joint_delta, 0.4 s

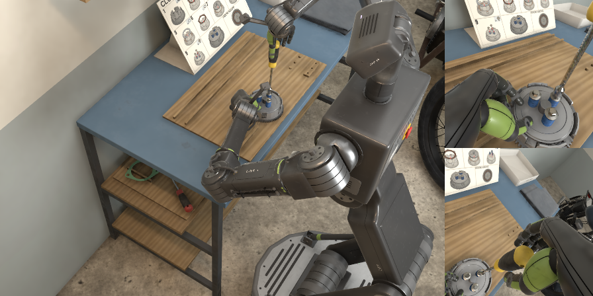R joints 124 39 -122 120 85 -99 143, 424 -244 271, 1 -1 -100, 35 -94 1, 45, tips 15 17 124, 21 77 125, 4 77 126, -12 77 122, -28 79 109. L joints 52 11 -84 85 -147 35 -101, 442 -182 57, -21 -62 -76, -94 33 -1, 11, tips 19 -28 124, 17 -64 125, 7 -44 73, -10 -41 65, -21 -39 59. Torso joints 466. Base. Camera -167 980 1434, 34 -53 -78, -84 -55 1

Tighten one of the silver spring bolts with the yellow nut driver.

R521570497576398573322496t500502500i500498500m500497500r500498500l500498500 L496498494489501500497502t497501500i499498501m500500500r500500499l500500500 B500500500
